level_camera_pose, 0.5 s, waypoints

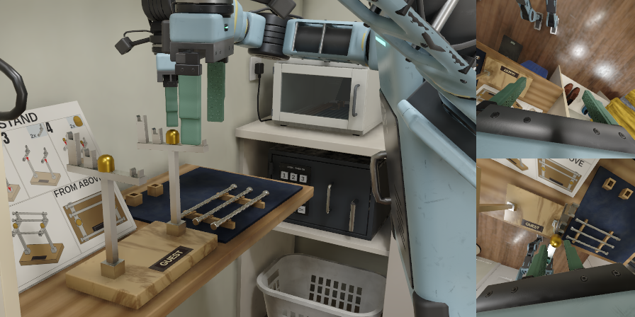R -119 201 963, 2 100 -2, -13 2 99, 33. L -37 128 597, 0 100 0, -17 0 -98, 110. Base. Camera 462, 0 28 96, 100 -2 0
R470550491502600498487502599033 L491532399500600500483500402110 B500500500

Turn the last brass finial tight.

R470557491502600498472503596033 L491532400500600500483500402110 B500501500
